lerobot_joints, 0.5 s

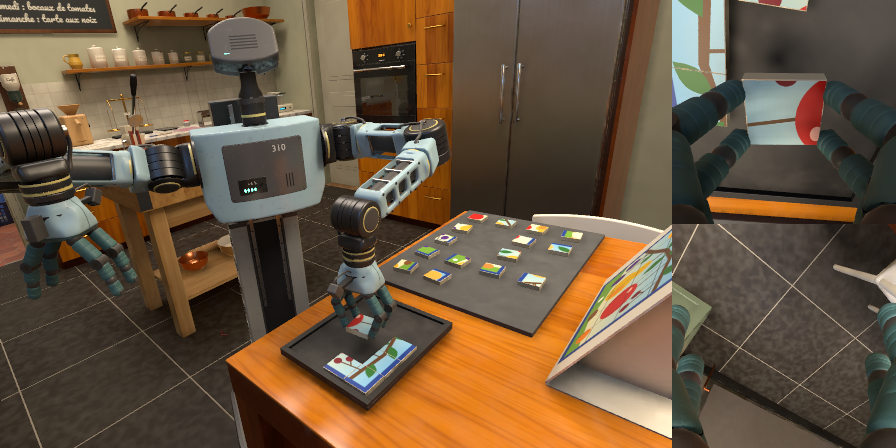R joints 125 68 -108 98 -75 103 144, 452 -363 260, 0 0 -100, 43 91 0, 112, tips 19 -66 131, 19 66 131, -19 66 131, -19 -66 131. L joints 95 25 -105 89 -85 77 -85, 490 76 67, -1 1 -100, -84 -54 1, 45, tips 19 30 131, 19 -31 131, -19 -30 131, -19 30 131. Torso joints 635. Base. Camera 1089 -172 526, -88 31 -36, 36 93 -9
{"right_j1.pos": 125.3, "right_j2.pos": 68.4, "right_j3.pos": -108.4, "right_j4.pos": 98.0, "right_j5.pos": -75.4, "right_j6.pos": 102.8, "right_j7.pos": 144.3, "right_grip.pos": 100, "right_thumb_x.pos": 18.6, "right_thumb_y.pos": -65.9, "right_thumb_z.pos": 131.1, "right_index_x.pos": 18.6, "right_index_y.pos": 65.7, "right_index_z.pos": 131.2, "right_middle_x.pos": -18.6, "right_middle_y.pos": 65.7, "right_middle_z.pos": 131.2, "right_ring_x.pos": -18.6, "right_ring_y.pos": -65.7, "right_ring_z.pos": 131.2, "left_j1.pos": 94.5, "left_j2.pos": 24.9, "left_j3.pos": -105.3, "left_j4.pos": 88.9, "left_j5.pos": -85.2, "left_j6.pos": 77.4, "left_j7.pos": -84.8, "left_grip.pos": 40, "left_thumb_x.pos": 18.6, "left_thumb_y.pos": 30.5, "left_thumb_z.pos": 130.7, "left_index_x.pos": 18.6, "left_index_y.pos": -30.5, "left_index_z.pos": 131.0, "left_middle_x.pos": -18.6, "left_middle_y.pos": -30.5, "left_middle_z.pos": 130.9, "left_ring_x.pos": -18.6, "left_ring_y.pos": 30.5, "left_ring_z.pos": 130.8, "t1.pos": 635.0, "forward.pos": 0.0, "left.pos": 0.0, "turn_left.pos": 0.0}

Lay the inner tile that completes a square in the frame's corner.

{"right_j1.pos": 125.3, "right_j2.pos": 68.4, "right_j3.pos": -108.4, "right_j4.pos": 98.0, "right_j5.pos": -75.3, "right_j6.pos": 102.8, "right_j7.pos": 144.3, "right_grip.pos": 100, "right_thumb_x.pos": 18.6, "right_thumb_y.pos": -65.8, "right_thumb_z.pos": 131.2, "right_index_x.pos": 18.6, "right_index_y.pos": 65.7, "right_index_z.pos": 131.2, "right_middle_x.pos": -18.6, "right_middle_y.pos": 65.7, "right_middle_z.pos": 131.2, "right_ring_x.pos": -18.6, "right_ring_y.pos": -65.7, "right_ring_z.pos": 131.2, "left_j1.pos": 92.7, "left_j2.pos": 18.8, "left_j3.pos": -104.4, "left_j4.pos": 81.8, "left_j5.pos": -85.6, "left_j6.pos": 76.7, "left_j7.pos": -93.9, "left_grip.pos": 27, "left_thumb_x.pos": 18.6, "left_thumb_y.pos": 23.8, "left_thumb_z.pos": 129.0, "left_index_x.pos": 18.6, "left_index_y.pos": -19.1, "left_index_z.pos": 128.3, "left_middle_x.pos": -18.6, "left_middle_y.pos": -17.0, "left_middle_z.pos": 128.0, "left_ring_x.pos": -18.6, "left_ring_y.pos": 19.0, "left_ring_z.pos": 128.1, "t1.pos": 635.1, "forward.pos": 0.0, "left.pos": 0.1, "turn_left.pos": 0.0}
